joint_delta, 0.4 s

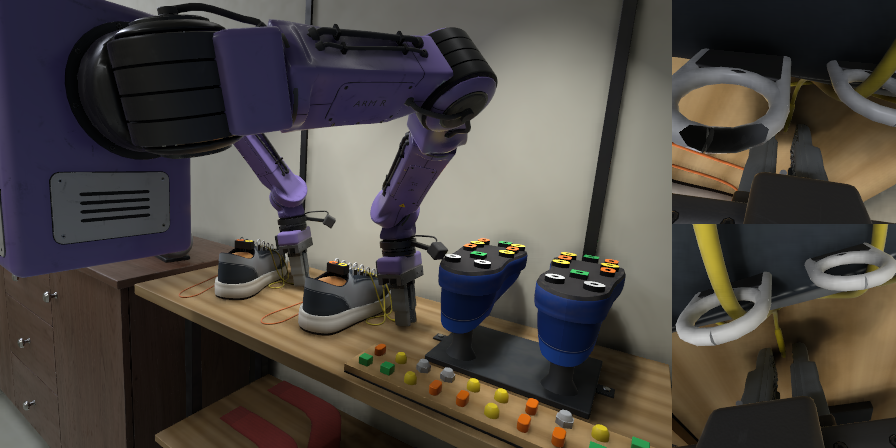R joints 103 27 45 84 -60 -73 -22, 549 -220 816, 1 -20 -98, 100 5 0, 16. L joints 115 -7 15 79 7 -35 135, 568 73 817, 8 -19 -98, 92 39 0, 16. Torso joints 754. Base. Camera -131 -578 1124, 77 61 -17, 63 -78 5

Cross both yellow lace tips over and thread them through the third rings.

R495505508500505510490500 L501490489497502483513500 B500500500
